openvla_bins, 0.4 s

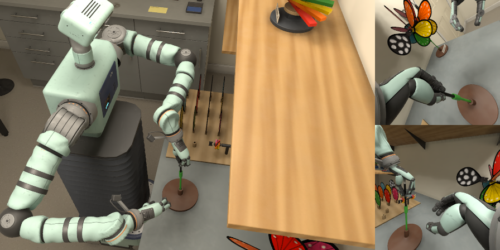R -100 265 1052, 12 -4 99, 98 -16 -12, 26, tips 13 20 104, 20 59 106, 5 58 105. L -25 146 1175, -5 61 79, -69 -59 41, 1, tips 11 -31 105, 20 -43 105, 5 -45 104. Base. Camera 1994, 3 -66 -75

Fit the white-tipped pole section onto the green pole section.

128 128 128 128 128 128 81 128 128 128 128 128 128 128 128 128 128 120 118 128 128 128 110 128 144 129 129 113 128 128 115 129 128 128 128
